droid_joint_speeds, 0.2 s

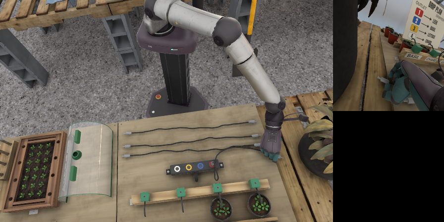R joints -62 84 4 49 104 -39 -48, 475 603 3, 16 27 -95, 99 -11 13, 7, tips 18 31 106, 18 64 108, 6 43 74, -10 40 66, -21 39 59. Torso joints 830. Base. Camera 845 322 958, -44 -22 -87, -26 96 -11

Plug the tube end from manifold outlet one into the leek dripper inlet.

[-0.01, 0.11, 0.01, -0.14, -0.01, -0.04, 0.00, 0.96, 0.000, 0.000, 0.000, 0.005, -0.016, 0.001, 0.000, 0.000, 0.000, 0.000, 0.000, 0.000, 0.000, 0.000, 0.000, 0.000, 0.000, 0.000, 0.00]
